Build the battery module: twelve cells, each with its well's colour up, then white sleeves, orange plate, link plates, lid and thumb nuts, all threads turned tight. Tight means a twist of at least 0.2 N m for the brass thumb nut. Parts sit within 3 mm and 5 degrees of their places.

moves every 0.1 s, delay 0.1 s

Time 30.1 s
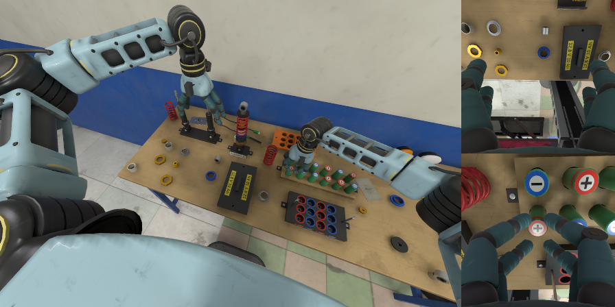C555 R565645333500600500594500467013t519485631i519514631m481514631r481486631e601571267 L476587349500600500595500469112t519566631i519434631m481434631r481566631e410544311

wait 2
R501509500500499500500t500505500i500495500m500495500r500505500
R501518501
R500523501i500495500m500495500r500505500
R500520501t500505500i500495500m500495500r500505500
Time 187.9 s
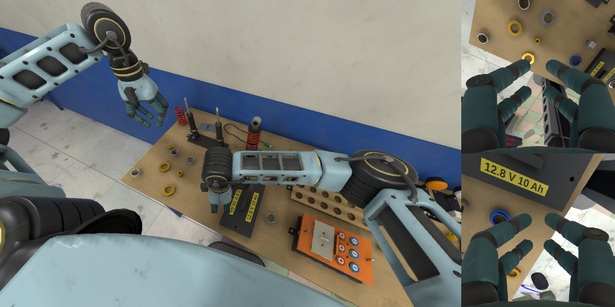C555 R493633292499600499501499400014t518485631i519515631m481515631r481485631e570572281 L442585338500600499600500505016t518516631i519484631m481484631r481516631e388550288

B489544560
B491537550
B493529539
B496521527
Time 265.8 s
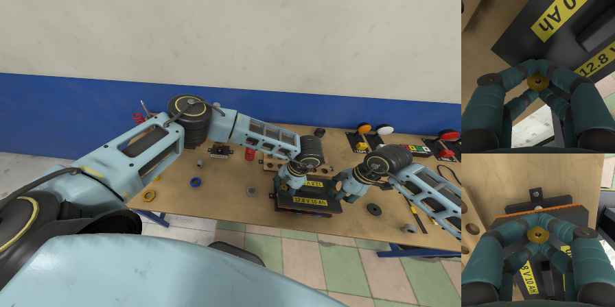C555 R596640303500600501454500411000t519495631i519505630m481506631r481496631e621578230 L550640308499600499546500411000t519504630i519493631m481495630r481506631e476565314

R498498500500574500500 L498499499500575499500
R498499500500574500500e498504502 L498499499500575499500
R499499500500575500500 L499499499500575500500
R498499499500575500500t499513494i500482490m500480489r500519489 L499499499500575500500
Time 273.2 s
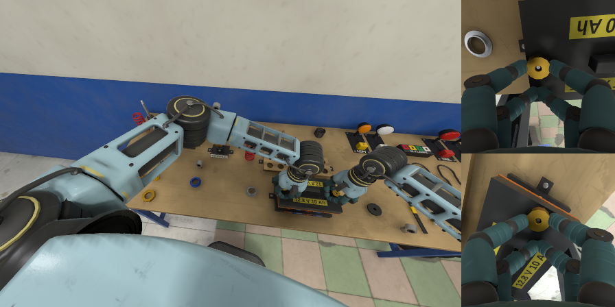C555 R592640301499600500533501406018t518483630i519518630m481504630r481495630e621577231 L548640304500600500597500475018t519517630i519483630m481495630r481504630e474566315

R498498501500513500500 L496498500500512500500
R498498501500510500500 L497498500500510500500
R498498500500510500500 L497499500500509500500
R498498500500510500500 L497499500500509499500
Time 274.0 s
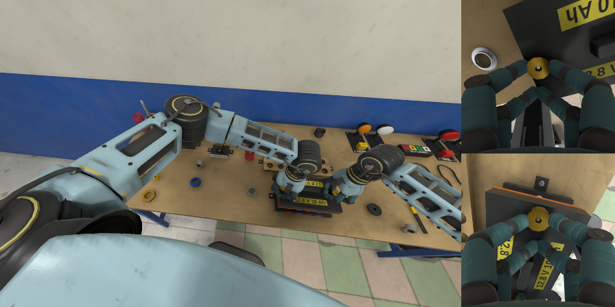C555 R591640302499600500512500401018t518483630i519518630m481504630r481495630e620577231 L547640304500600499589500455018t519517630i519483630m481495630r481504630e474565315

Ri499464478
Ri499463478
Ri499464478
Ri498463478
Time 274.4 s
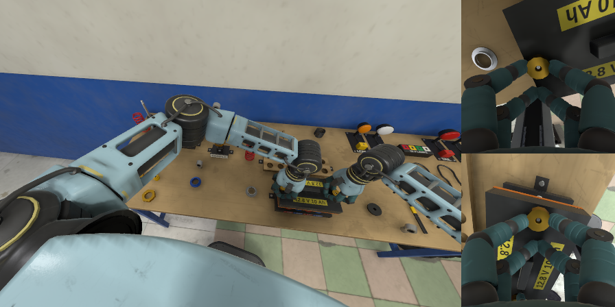C555 R591640302499600500514500401018t518483630i519518630m481504630r481495630e621577231 L548640304500600499590500456018t519517630i519483630m481495630r481504630e474566315

Rt501524488i498463478 L498499499500502500500
Ri498463478 L497499499501507500500
Ri498463478 L496499500501513499500
Ri498463478 L496499501501519499500
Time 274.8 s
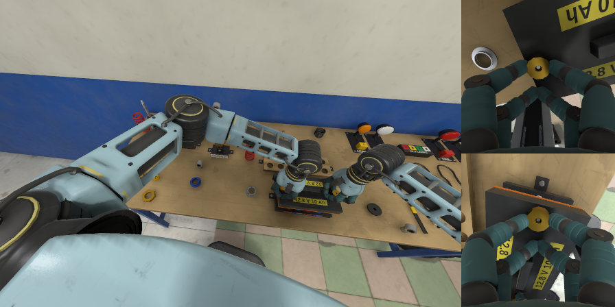C555 R591640302499600500514500401018t518483630i519518630m481504630r481495630e621577231 L547640304500600500589500453018t519517630i519483630m481495630r481504630e474565315

Ri498463478 L495499501500524499500
Ri498463478 L495499502500526500500
Ri498463477 L495499502500528500500
Ri498463477 L495499503500528500500
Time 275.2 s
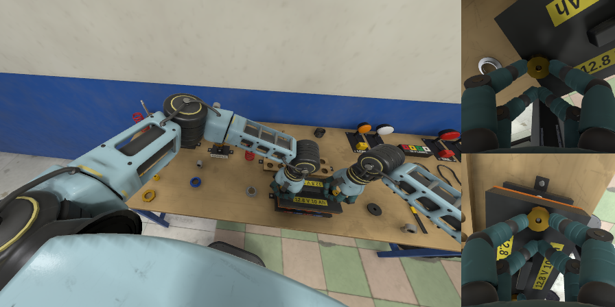C555 R592640302499600500514500401018t518483630i519518630m481504630r481495630e621577231 L547640305500600500575500434018t519517630i519483630m481495630r481504630e473565316

Ri498463477 L496499503500528500500
Ri498463477 L496499503500528500500
Ri498463477 L496499503500528500500
Ri497463477 L496499504500528499500
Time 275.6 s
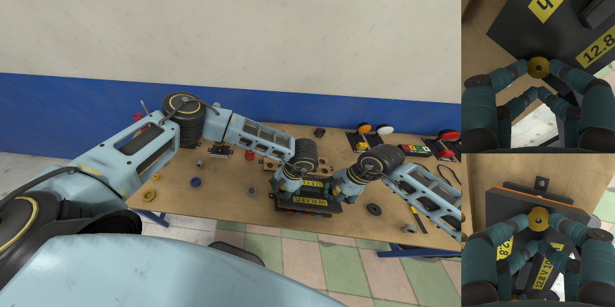C555 R591640302499600500514500401018t518483630i519518630m481504630r481495630e621577231 L546640306500600500553500415018t519517630i519483630m481495630r481504630e472564316

Ri497463477 L497499503500526499500t499475488i501536477
Ri497463477 L497499503500521499500i501536477
Ri497463477 L497499502500516500500i501536477
Ri497463477 L498499501500512500500i502536477
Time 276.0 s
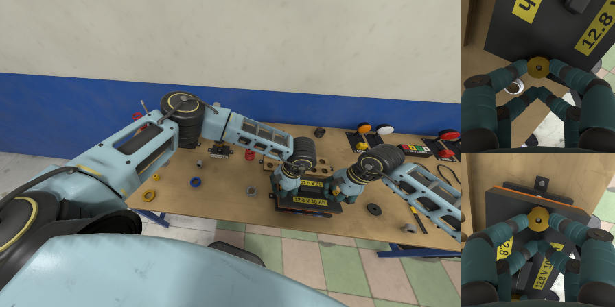C555 R592640302499600500514500401018t518483630i519518630m481504630r481495630e621577231 L545640307500600499530499405018t520518630i519483630m481495630r481504630e472564317

R499499499500500500500i497463477 L499499499500500500500i502536477
Ri497463477 Li502536477
Ri497463477 Li502536477
Ri497463477 Li502536477
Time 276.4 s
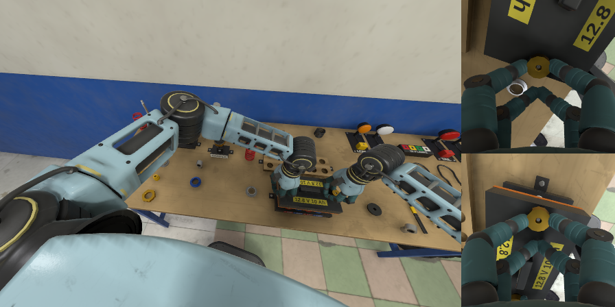C555 R592640302499600500514500401018t518483630i519518630m481504630r481495630e621577231 L545640307500600499529499404018t520517630i519483630m481495630r481504630e472564316

Ri497463477 Li502536477
Rt501522490i498466480m500468476r500531477 Lt499478490i502534480m500531477r500469477
Rt500510496i498483493m500484491r500516491 Lt499489496i501517493m500516491r500484491
R499498499t500499500i500501500m500501500r500499500 Lt500501500i500499500m500499500r500501500
Rt500497500i500503500m500503500r500497500 L498498500t500503500i500497500m500497500r500503500
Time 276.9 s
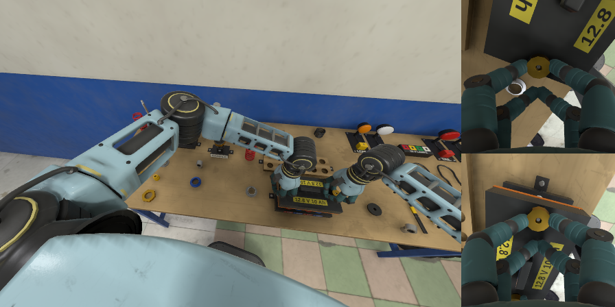C555 R592640302499600500514500401019t518483630i519518630m481504630r481494630e621577231 L545640307500600499529499404019t520518630i519482631m481494630r481505630e472564316

Rt500496500i500504500m500504500r500496500 Lt500504500i500496500m500496500r500504500
R499497500t500487500i500513500m500520500r500481500 L498497499t500513500i500487500m500480500r500520500
R498495500t501477500i500522500m500530500r500471500 L499495499t499525500i500479500m500471500r500530500
R499485500t501484500i500516500m500527500r500474500 L499485499t499518501i500485500m500474500r500527500
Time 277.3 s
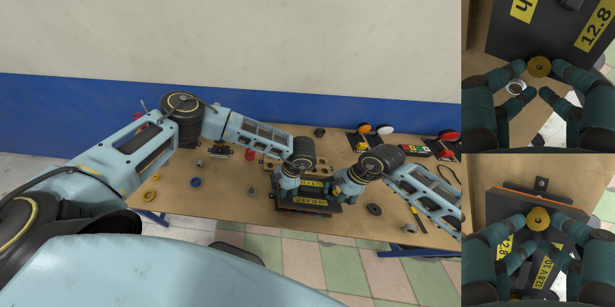C555 R592639302499600500514500401037t518473630i519526630m481515631r481484631e621577231 L545640307500600499529499404037t520527630i519474631m481484631r481516631e472564317

R499472499t501493501i500508501r500484500 L498472500500499500500t499506501m500484500r500517500
R505456497500498499500r500493500 L494455501500494500500
R512444494500494499500 L489443503500488500500m500497500
R525442490500489499500m500502500 L479441505500476500500
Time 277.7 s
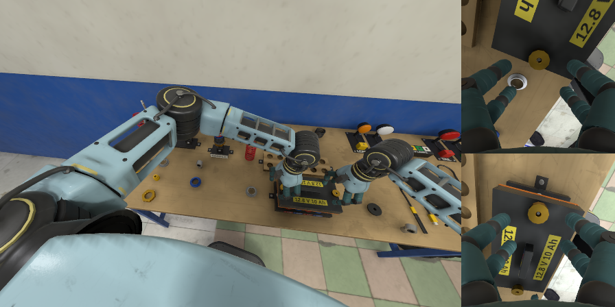C555 R592631302499600500515500401060t519462631i519538631m481537631r481463631e622574230 L545631307500600499531499405060t519539631i519462631m481463631r481537631e469559318

R538448486500484500500r500499500 L469446509500463500500
R547461483500480500500 L461460512500452500500
R550475482500479500500 L456475514500446501500
R543486484500482499500 L456488513500446501500
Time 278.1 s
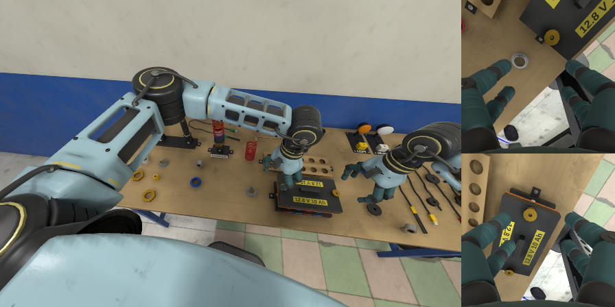C555 R604616298499600500531500405060t519462632i519538632m481538631r481462631e625566223 L536615310501600500564499423059t519538631i519462631m481462631r481538631e458551321

R534493487500486499500 L459495512500450501500
R522497491499491499500 L466498510500459501500
L474499508500469501500
L483499505500480501500
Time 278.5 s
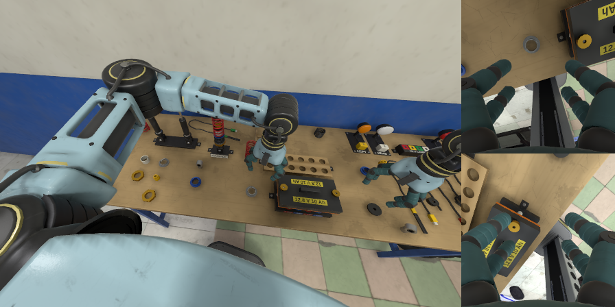C555 R615614295500600500545500410060t519462632i519538632m481538631r481462631e626564219 L525613314501600501593499464059t519538631i519462631m481462631r481538631e447550322

hold
L495500500500495500500
hold
hold
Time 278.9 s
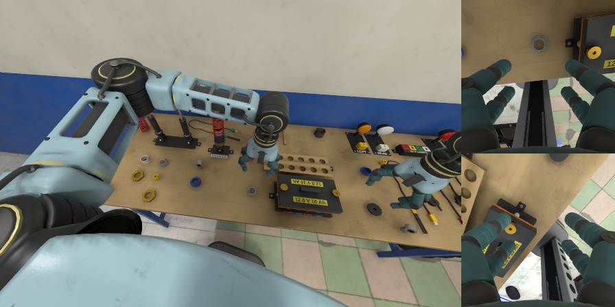C555 R615614294500600500545500411060t519462632i519538632m481538631r481462631e626564219 L522613315500600501597500476059t519538631i519462631m481462631r481538631e445550322

hold
hold
hold
hold
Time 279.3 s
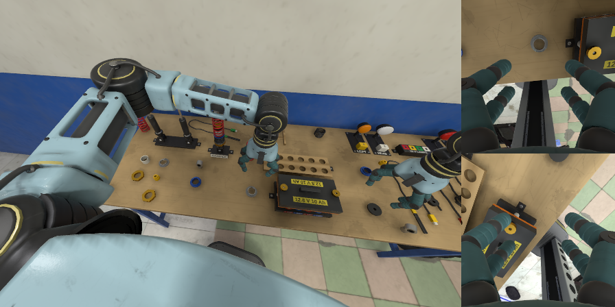C555 R615614294500600500545500411060t519462632i519538632m481538631r481462631e626564219 L522613315500600501597500477059t519538631i519462631m481462631r481538631e445550322

R499499499
hold
hold
hold
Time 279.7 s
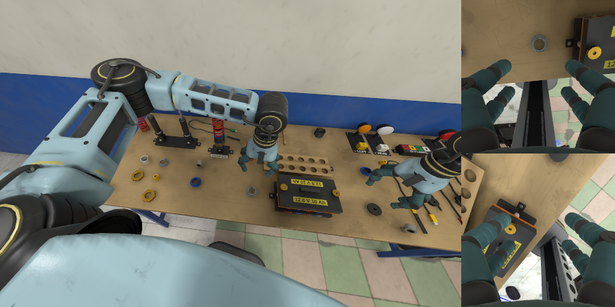C555 R615614294500600500545500411060t519462632i519538632m481538631r481462631e626564219 L522614315500600501597500477059t519538631i519462631m481462631r481538631e445550322

done
